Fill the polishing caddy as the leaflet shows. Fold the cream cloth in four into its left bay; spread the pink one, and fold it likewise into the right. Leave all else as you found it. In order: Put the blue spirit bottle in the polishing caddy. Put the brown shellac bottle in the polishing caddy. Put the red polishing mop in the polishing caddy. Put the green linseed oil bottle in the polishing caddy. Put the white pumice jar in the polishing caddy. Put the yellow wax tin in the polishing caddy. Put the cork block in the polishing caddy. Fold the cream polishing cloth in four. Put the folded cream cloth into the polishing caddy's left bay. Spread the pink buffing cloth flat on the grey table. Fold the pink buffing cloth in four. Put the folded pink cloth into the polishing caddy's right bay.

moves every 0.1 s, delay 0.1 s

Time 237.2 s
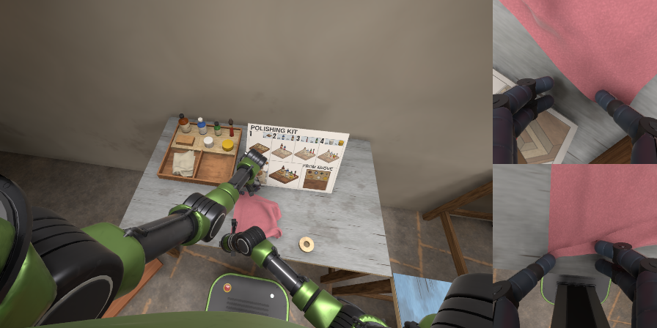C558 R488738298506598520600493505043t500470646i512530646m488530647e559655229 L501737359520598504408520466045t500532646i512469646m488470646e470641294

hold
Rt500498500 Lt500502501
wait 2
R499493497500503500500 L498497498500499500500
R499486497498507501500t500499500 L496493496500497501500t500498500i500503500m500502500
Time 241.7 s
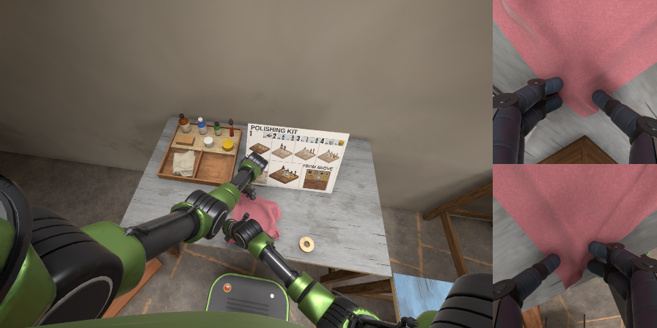C558 R487738304502600499581498442029t500476646i512522646m488520647e555655233 L494738352502600501418502443031t500528645i512480647m488480647e471639296

Rt500505500i500496500m500495500 Li500505500m500506500
Rt500505500i500496500m500495500 Li500505500m500506500
Rt500506500i500496501m500495500 Li500505500m500506500
Rt500503500i500496501m500494500 Li500505500m500506500
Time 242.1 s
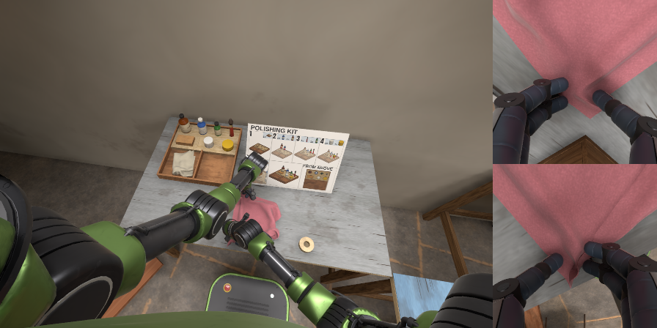C558 R487738304502600499581498442021t500479646i512518646m488515647e555655233 L494738352502600501418502443026t500529645i512485647m488486647e471639296

Rt500500499i500495500m500494500 Li500505500m500506500
Ri500494500m500494500 Li500505500m500506500
Ri500494500m500494500 Li500506500m500506500
Ri500495500m500494500 Li500506500m500506500
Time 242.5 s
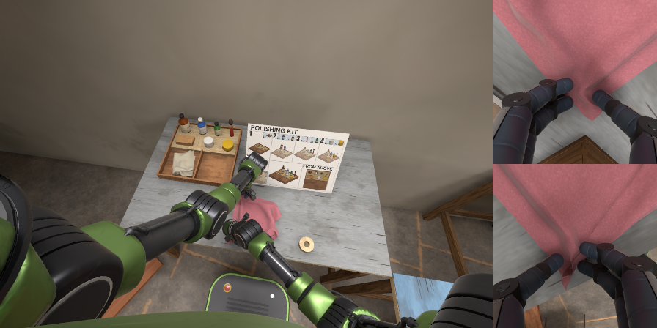C558 R487738304502600499581498442015t500479645i512513647m488509647e555655233 L494738352502600501418502443020t500529645i512491647m488493647e471639296

Rt500499500i500495500m500494499 Li500506499m500506499
Ri500495500m500494499 Li500506499
Ri500496500 Li500501499m500501499
Ri500496500m500497500 Lt500486496i500509495m500509495
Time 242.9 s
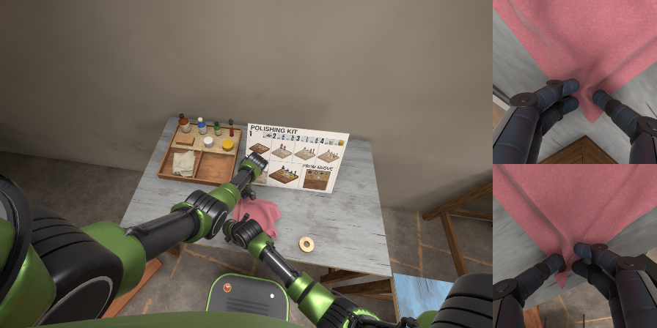C558 R487739304502600499581497442009t500478645i512507646m488502646e555655233 L494738352502600501418502443014t500529645i512497646m488498646e471639296

Ri500496500 Lt500474490i500517490m500518490
Rt500499500 Lt500467484i500523486m500523485
Ri500496501 Lt500476488i500518490m500519489
Rt500506499i500497499m500495498
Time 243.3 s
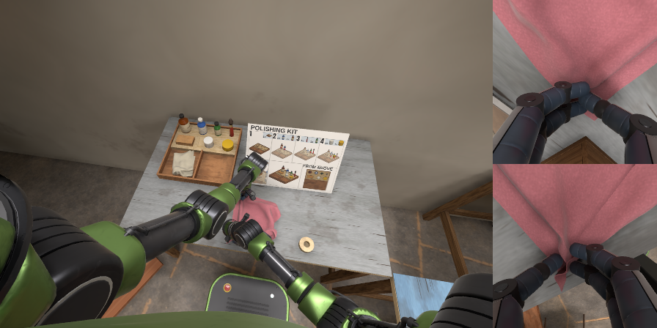C558 R487739303502600499582497442007t500477645i512503646m488500647e555655233 L494739352502600502418502443000t500512639i512508640m488508641e471639295

Rt500519493i500488493m500486492 Li500515492m500515491
Rt500531485i500480487m500478486 Li500515491
Rt500530484i500478486m500478486 Lt500481491
hold
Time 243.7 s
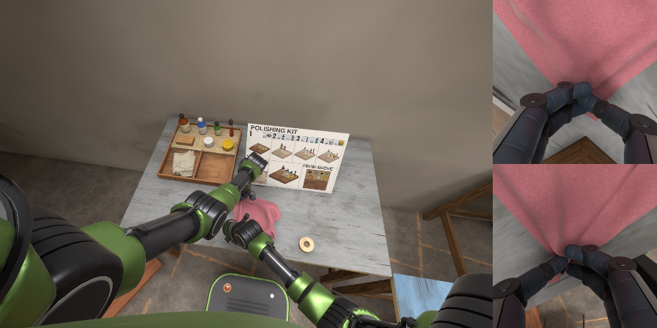C558 R487739303502600498582497442000t500484643i512497643m488496644e555655233 L494739352502600502418503443000t500512640i512509641m488509641e471640295

Ri500482489
Lt500480490i500515490
L500500499
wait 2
R500492499 L500492499501500499500
R501482499 L500483499503501498500
R503470499501498500500m500480486 L499471499506500495500
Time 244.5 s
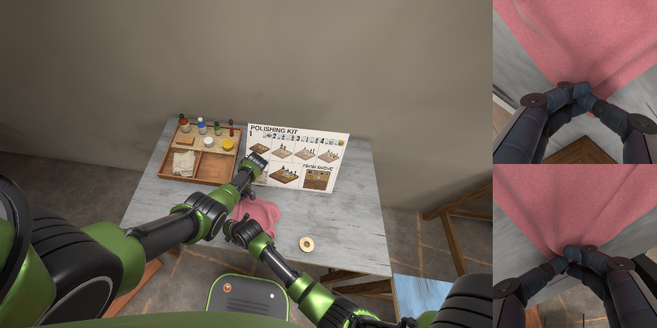C558 R487738303502600498582497442000t500484643i512496643m488496644e555655232 L494737352502600502418503443000t500511640i512509642m488509642e470640294

R507461500502496499500 L499461499509497492500
R516453500504491498500 L498452500511492488500
R525448501506487497500 L498447501513488484500
R532452503508484497500 L498451502512483482500t500507505i500491505m500491505
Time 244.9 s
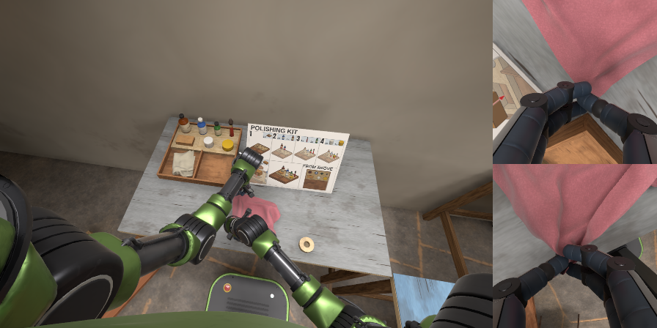C558 R493721304504600503586498450000t500484643i512496643m488496644e560654227 L494721352515598516424521439000t500511640i512509642m488509642e460649278

R525468504506488498500 L499468502508486487500t500505505
L500485501504492493500i500488504m500488504
R504496501501498499500 Lt500499502
Lt500496501
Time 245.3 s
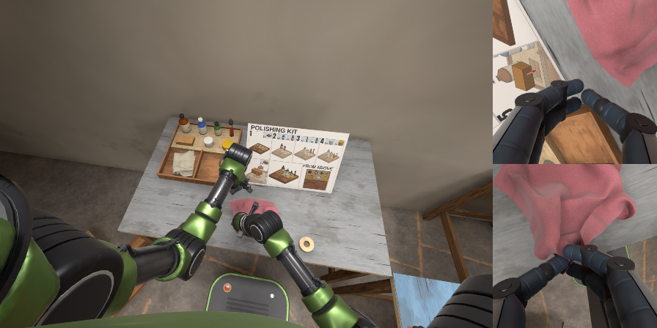C558 R499713305504600509591500459000t500484643i512496643m488495644e562654223 L494713354523594525435534432000t500516645i512499646m488500646e456651274

Lt500495500
L500499499t500495500
Lt500494500
Lt500495500
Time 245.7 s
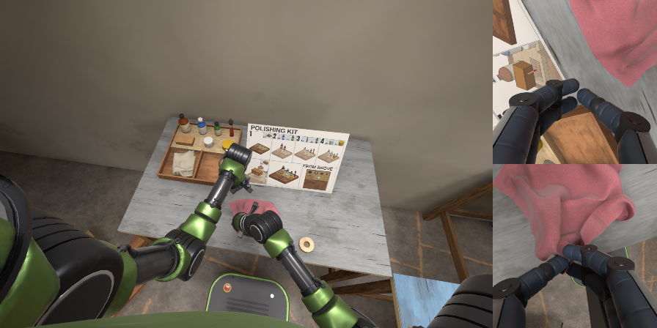C558 R499713305505599509591499459000t500484643i512496643m488495644e562654222 L494713353524594525435534432000t500510646i512496646m488496647e456651273

Lt500495497i500504498m500504498
Lt500483490i500514493m500514493
Lt500473482i500522487m500522487
Lt500476485i500520489m500520489
Lt500484491i500514493m500514493
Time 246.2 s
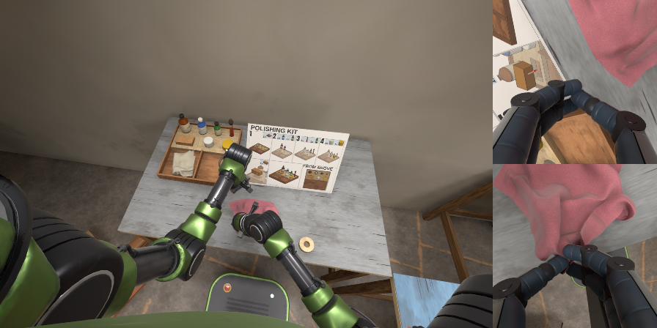C558 R499713305505599509591499459000t500484643i512496643m488495644e562654223 L494713354524594525435534432000t500503643i512499645m488500645e456651273

R502501499 L499501498500499500500t500490494i500509495m500509495
R506505500 L498505495499497501500t500503499i500496500m500496500
R511510500 L497510491497495502500t500522503i500479502m500476502
R514513501 L497514489496494503500t500531503i500472502m500469502
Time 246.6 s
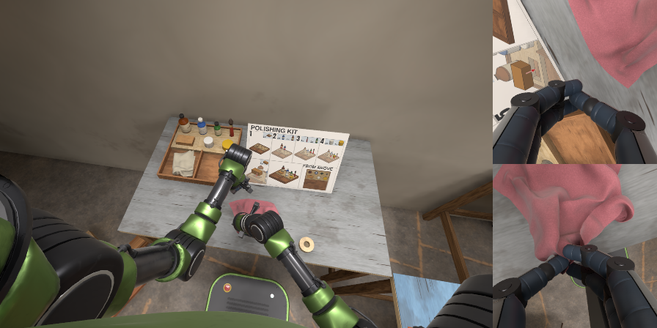C558 R500714305505599509591499459000t500484643i512496643m488495644e563654222 L494714353523594525436534431000t500503642i512498644m488499645e456651273

R515514500 L496515488496493503500t500530503m500471502
R515514501 L496515489496492503500i500480501m500482501
R513512500 L495516488496492504500t500507500m500492500
R508508500 L496516488496492504500i500494500
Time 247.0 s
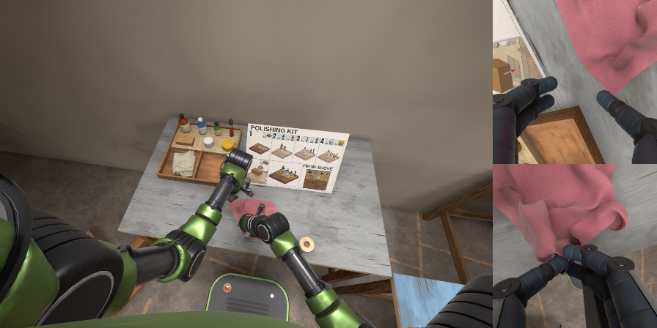C558 R505719306505599509591499459000t500484643i512496643m488496644e563654220 L492720349517596522441528424048t500534645i512470647m488468647e456652273

L496516488496492503500
L496515489496492503500
L495515489496493503500t500499501
L496515489496493503500
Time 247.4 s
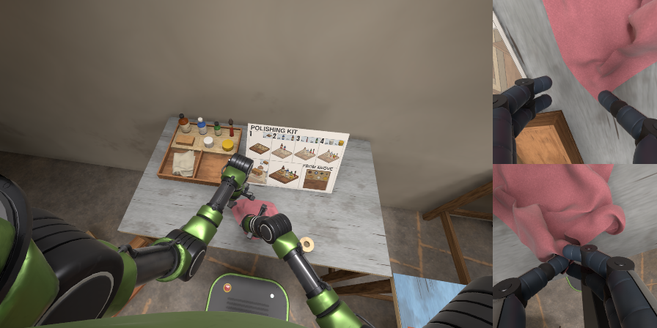C558 R507721306505599509591499459000t500484643i512496643m488496644e563653220 L491726345511598518448521417051t500535645i512467647m488467647e457651273

L496515489496493503500
L496513490496493503500
L497511491497495502500
L498506494498497501500
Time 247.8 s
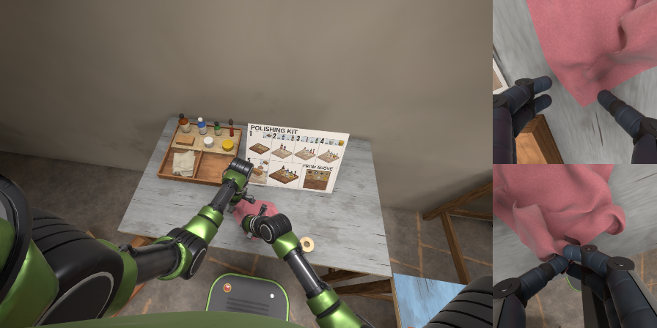C558 R507721306505599509591499459000t500484643i512496643m488496644e563653220 L489731342506599514455515412050t500534646i512467647m488466647e457651274

hold
hold
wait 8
L501502500497497501500
L502505501494495502500
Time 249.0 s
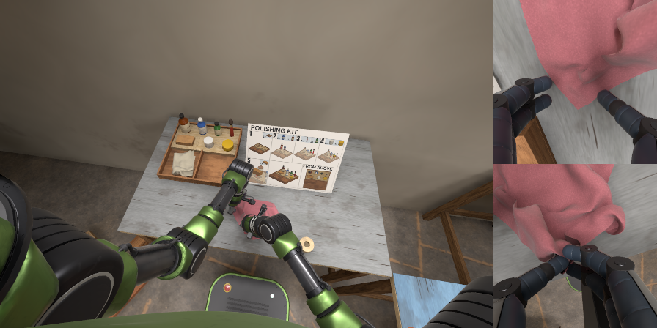C558 R507721306505599509591499459000t500484643i512496643m488496644e563653220 L489732340505599513456514411050t500534646i512467647m488466647e457651274

L503511501492495503500
L502515500493497502500m500501500
L501515499495498502500
L500512499
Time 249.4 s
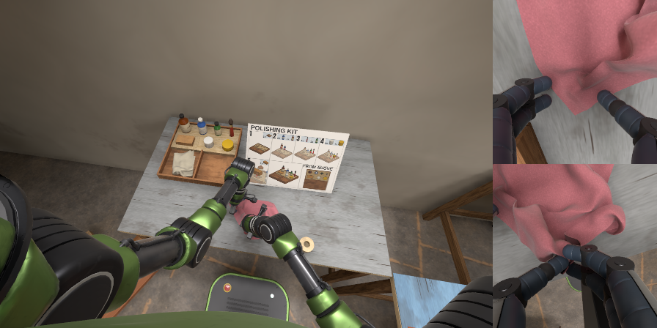C558 R507721306505599509591499459000t500484643i512496643m488496644e563653220 L489736341502600505460505408050t500534646i512467647m488466647e461648281

hold
hold
hold
hold
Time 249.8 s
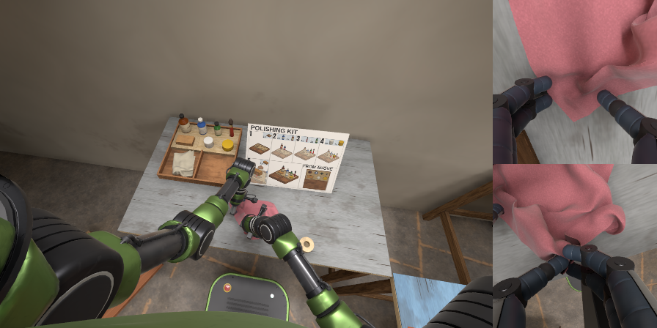C558 R507721306505599509591499459000t500484643i512496643m488496644e563653220 L490738341500600503461502408050t500534646i512467647m488467647e462647285

hold
hold
Lt500495500i500505500m500506500
hold
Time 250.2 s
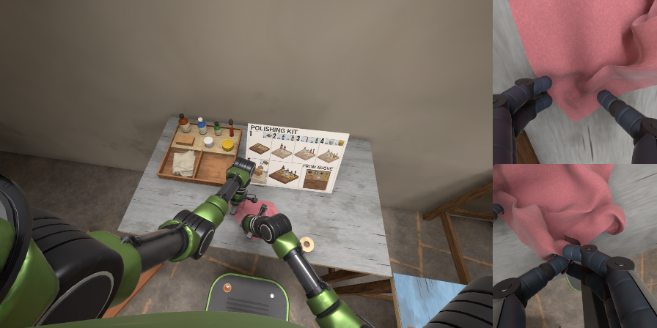C558 R507721306505599509591499459000t500484643i512496643m488496644e563653220 L489738341500600502461502408050t500534646i512467647m488467647e462647285

Li500505500m500506500
Lt500495500i500505500m500506500
Lt500495500i500505500m500506500
Lt500495500i500505500m500506500
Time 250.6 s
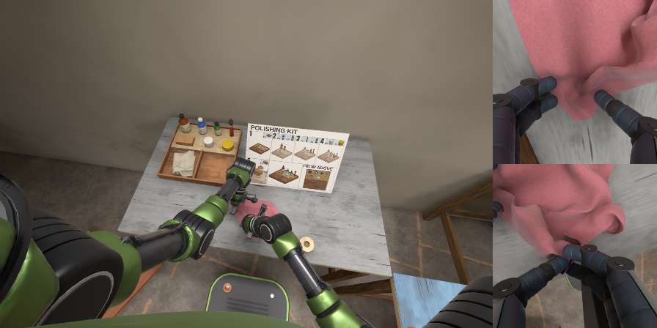C558 R507721306505599509591499459000t500484643i512496643m488496644e563653220 L490738341500600502461502408039t500530645i512473647m488475647e462647285

Lt500495500i500505500m500506500
Lt500495500i500505500m500506500
Lt500495500i500505500m500506500
Lt500495500i500506500m500506499
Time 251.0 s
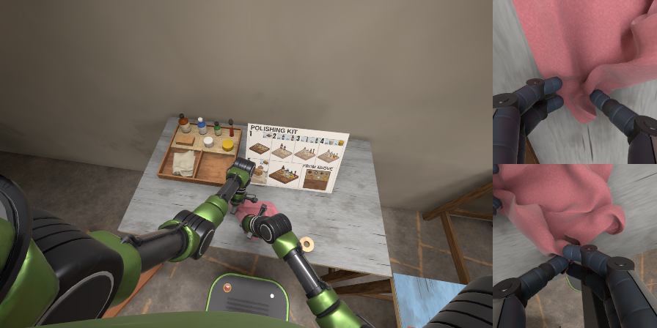C558 R507721306505599509591499459000t500484643i512496643m488496644e563653220 L490738341500600502461502408027t500524645i512479647m488482647e462647285

Li500505500m500506500
Lt500496501i500506500m500506500
Lt500496501i500506500m500505500
Lt500496501i500506500m500506500
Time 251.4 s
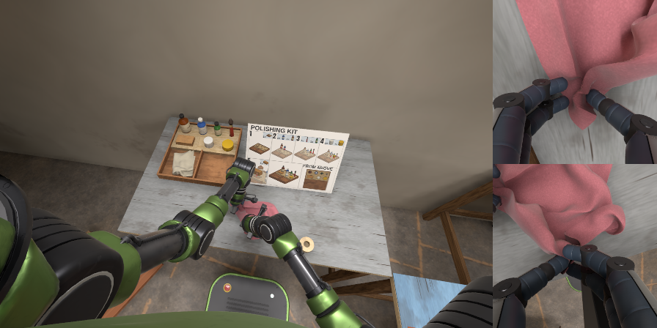C558 R507721306505599509591499459000t500484643i512496643m488496644e563653220 L490738341501600502461502408017t500521645i512484647m488488647e462647285

Lt500495500i500506500m500506500
Lt500494500i500506500m500506500
Lt500494500i500506500m500506500
Lt500495500i500506499m500506499
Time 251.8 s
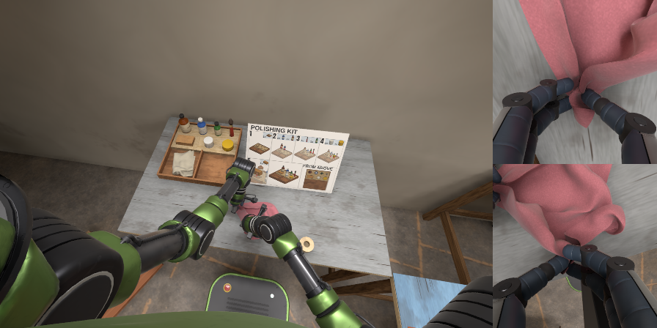C558 R507721306505599509591499459000t500484643i512496643m488496644e563653220 L490738341501600503461503408005t500515645i512491647m488494647e462647285

Lt500495500i500506499m500505499
L499502498t500495500i500506500
Lt500501500
Lt500491496i500507496m500509496
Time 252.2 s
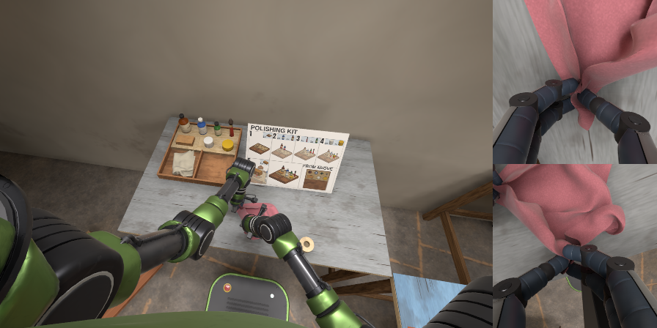C558 R507721306505599509591499459000t500484643i512496643m488496644e563654220 L490738341501600503461503408000t500511646i512495647m488497647e462647285

Lt500478488i500517490m500519490
Lt500468480i500524485m500526484
Lt500468479i500524485m500527483
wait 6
R501496498 L499494499504496498500
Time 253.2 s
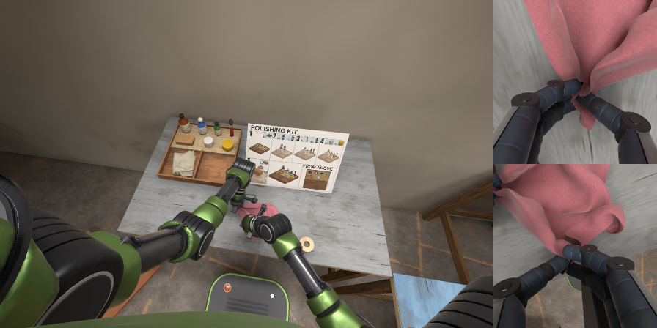C558 R507721306505599509591499459000t500484643i512496643m488496644e563653220 L489738341501600503461503408000t500510644i512498646m488499646e462647284

R502492497 L499485499509492495500
R506486497502497499500 L500472500512486491500
R511481499503493499500 L500460501513481489500
R517476503505489498500 L501449503512476486500
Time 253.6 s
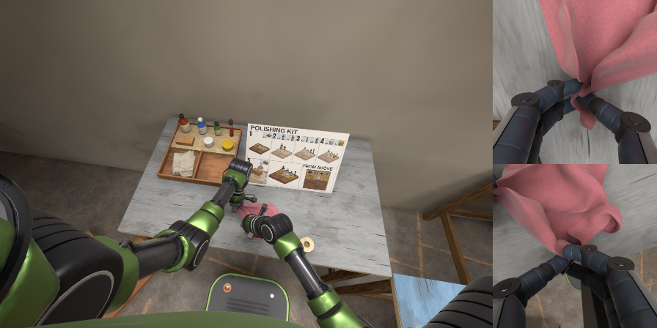C558 R507718305505599509592499460000t500484643i512496643m488496644e563653218 L489734341505599511469512406000t500510644i512498646m488499646e458650276

R521473509506486497500 L501443506511474484500
R524475516508483496500 L502446509508474484500
R525478521509480496500 L503453511505476485500
R526479526509478495500 L504460513502479486500
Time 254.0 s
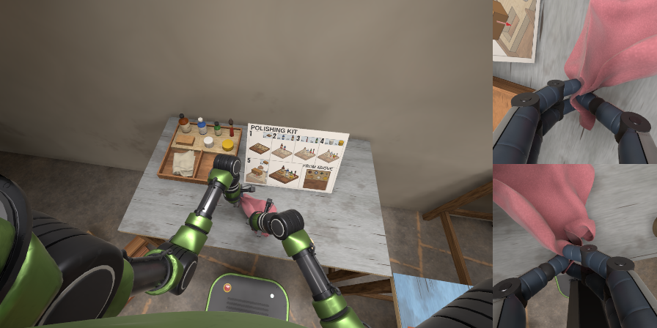C558 R514710309506598518597499475000t500484643i512496643m488495644e563653216 L490716344516595527502528404000t500510644i512498646m488499646e451654265

R527477530510477495500 L505463514500480487500
R527474533511476495500m500480487 L504466514498481487500
R527471535511475495500 L505467515497482488500
R525470537511474494500 L505469515496483489500
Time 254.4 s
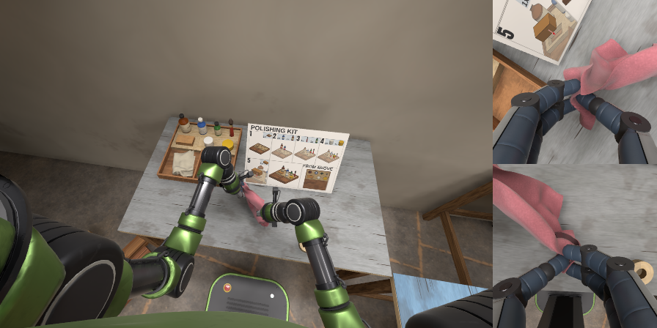C558 R524702319504595531600495502000t500485643i512496643m488495644e558654218 L492702349523591533530526408000t500510644i512498646m488499646e450654264

R524471538511474494500 L505470515496484490500
R522473539511475494500 L504473515496484490500
R521475539511476495500 L504475514496485491500
R519477538510477495500 L504476514495485492500
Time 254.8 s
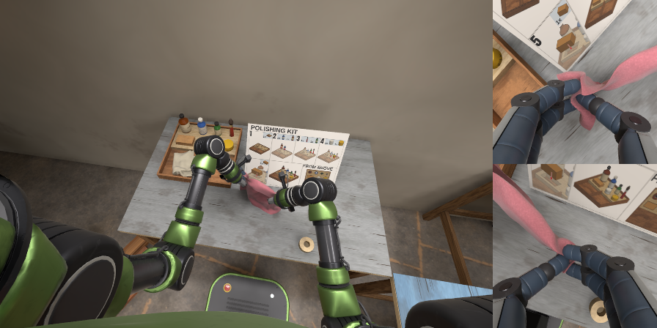C558 R532691333498590544594487532000t500485643i512496643m488495644e555655229 L494692354528590534551516416000t500510644i512498646m488499646e450653267

R517478536510478495500 L505478513495487493500
R514480534509480496500 L505480511496488494500
R511482531508482496500 L504482510496490495500
R509485526507485497500 L503484508496491496500
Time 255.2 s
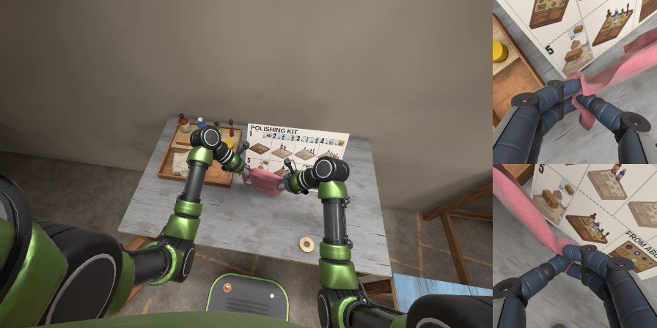C558 R538684347489584553581477554000t500485643i512496643m488495644e555654243 L496684359530589534566506425000t500510644i512498646m488499646e450652271

R507487521506488497500 L502487507496493497500
R505490515504491498500 L501490505496495498500
R503492510503494498500 L501492503496498499500
R501496505
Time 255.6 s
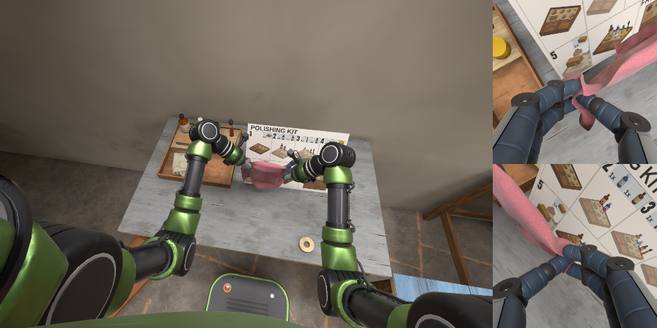C558 R541679355483580557570470564000t500485643i512496643m488495644e556653252 L496679362531590532573499431000t500510644i512498646m488499646e450652274

hold
hold
L500499499
hold
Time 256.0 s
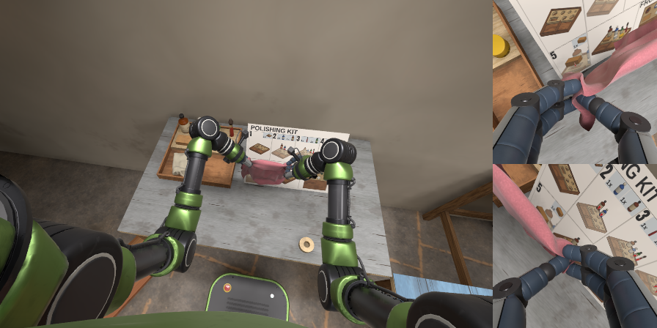C558 R541678357482580557568468566000t500485643i512496643m488495644e556652253 L497678362531590530573498432000t500510644i512498646m488499646e451651276

hold
hold
hold
hold
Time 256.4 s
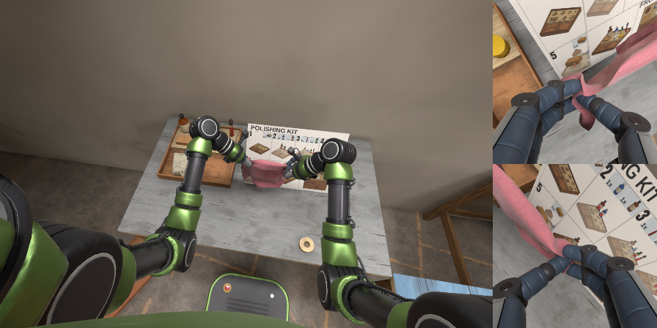C558 R541678357482580557568468566000t500485643i512496643m488495644e556652253 L497678363531590530573498432000t500510644i512498646m488499646e451651276

hold
hold
hold
hold
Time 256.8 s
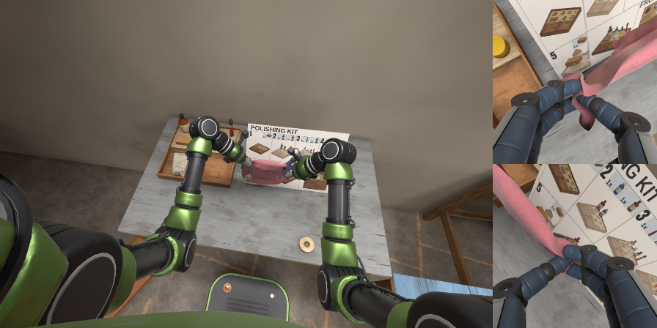C558 R541678357482580557568468566000t500485643i512496643m488495644e556652253 L497678363531590530573498432000t500510644i512498646m488499646e451651276

hold
R500499499
hold
hold
